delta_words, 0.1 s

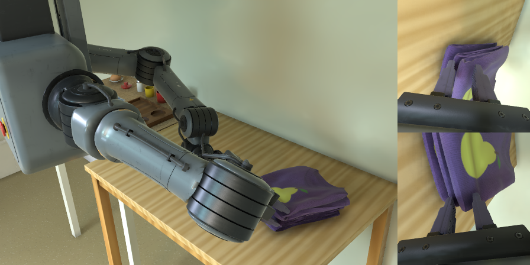R 161 716 871, 61 71 36, 65 -71 29, 32. L 103 716 1002, 67 71 24, 64 -71 29, 32. Base. Camera 777, -3 47 88, 100 5 0

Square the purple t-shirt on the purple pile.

R left 3 near 2 ccw 1 L left 4 down 1 near 1 B500500500
